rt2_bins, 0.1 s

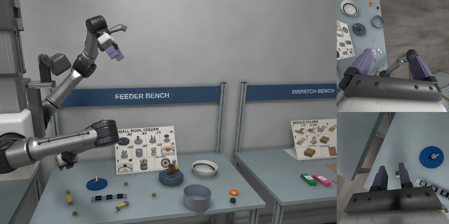R 174 109 227, -34 56 -75, 85 53 0, 30. L 470 45 803, 50 -32 -80, -27 -94 20, 94. Base. Camera 458 -1243 922, 19 94 -29, 98 -19 2

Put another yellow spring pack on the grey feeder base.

0 128 128 120 128 128 128 137 128 128 128 128 128 128 0 128 128 128
